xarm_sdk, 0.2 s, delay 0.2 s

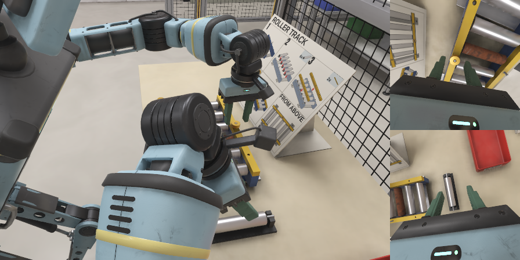R 549 -203 176, 53 6 -85, 10 -99 0, 55. L 617 113 98, -1 1 -100, -98 -18 1, 45. Base. Camera 425 -473 564, 10 76 -65, 99 -10 4
right.set_servo_cartesian([549.2, -203.0, 176.2, -179.8, -32.2, 5.6])
right.set_gripper_position(425)
left.set_servo_cartesian([617.2, 113.0, 98.2, 179.5, 0.4, -79.7])
left.set_gripper_position(345)
base.move(0.0, 0.0, 0.0)

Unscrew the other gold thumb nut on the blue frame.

right.set_servo_cartesian([549.3, -202.9, 176.5, -179.8, -32.2, 5.6])
left.set_servo_cartesian([617.3, 113.6, 79.7, 179.5, 0.5, -79.7])
base.move(0.1, 0.0, 0.0)
